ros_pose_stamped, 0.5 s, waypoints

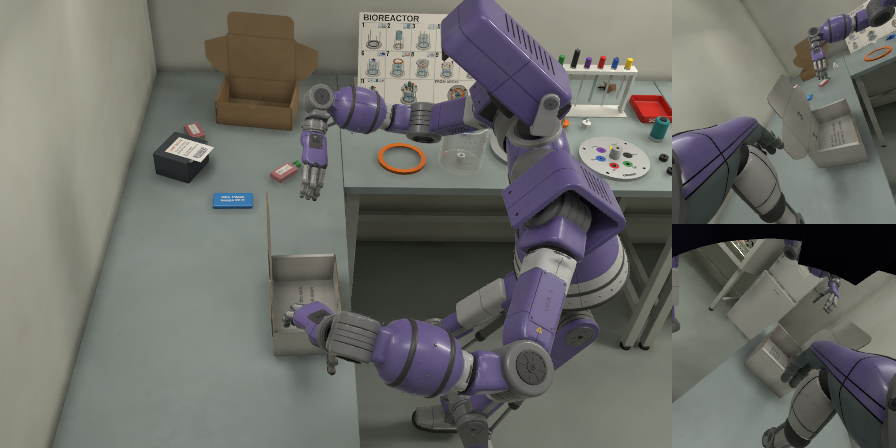R 493 -238 954, 19 22 -96, -10 97 20, 64, tips 15 8 124, 21 86 125, 4 86 125, -12 87 122. L 488 344 1063, 9 -16 -98, -50 85 -18, 96, tips 15 12 123, 21 -104 125, 4 -106 125, -13 -107 122. Base. Camera 520 1204 2137, -5 -74 -67, -100 3 4
right_pose: {position: {x: 0.4928, y: -0.2377, z: 0.9540}, orientation: {x: -0.038, y: 0.988, z: 0.107, w: 0.103}}
right_gripper: {position: 0.0637}
right_thumb: {thumb_x: 0.0149, thumb_y: 0.0076, thumb_z: 0.1243}
right_index: {index_x: 0.0209, index_y: 0.0861, index_z: 0.1252}
right_middle: {middle_x: 0.0044, middle_y: 0.0865, middle_z: 0.1252}
right_ring: {ring_x: -0.0123, ring_y: 0.0873, ring_z: 0.1217}
left_pose: {position: {x: 0.4884, y: 0.3439, z: 1.0630}, orientation: {x: -0.260, y: 0.961, z: -0.089, w: 0.022}}
left_gripper: {position: 0.0960}
left_thumb: {thumb_x: 0.0147, thumb_y: 0.0118, thumb_z: 0.1230}
left_index: {index_x: 0.0213, index_y: -0.1044, index_z: 0.1247}
left_middle: {middle_x: 0.0041, middle_y: -0.1060, middle_z: 0.1254}
left_ring: {ring_x: -0.0127, ring_y: -0.1069, ring_z: 0.1217}
base: {forward: 0.0000, left: 0.0000, turn_left: 0.000}

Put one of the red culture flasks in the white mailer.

right_pose: {position: {x: 0.4940, y: -0.2386, z: 0.9533}, orientation: {x: -0.038, y: 0.988, z: 0.108, w: 0.102}}
right_gripper: {position: 0.0640}
right_thumb: {thumb_x: 0.0150, thumb_y: 0.0075, thumb_z: 0.1243}
right_index: {index_x: 0.0209, index_y: 0.0866, index_z: 0.1252}
right_middle: {middle_x: 0.0044, middle_y: 0.0863, middle_z: 0.1252}
right_ring: {ring_x: -0.0126, ring_y: 0.0872, ring_z: 0.1217}
left_pose: {position: {x: 0.4896, y: 0.3431, z: 1.0626}, orientation: {x: -0.260, y: 0.961, z: -0.088, w: 0.021}}
left_thumb: {thumb_x: 0.0147, thumb_y: 0.0122, thumb_z: 0.1238}
left_index: {index_x: 0.0213, index_y: -0.1055, index_z: 0.1246}
left_middle: {middle_x: 0.0039, middle_y: -0.1058, middle_z: 0.1255}
base: {forward: 0.0979, left: -0.0782, turn_left: -0.003}
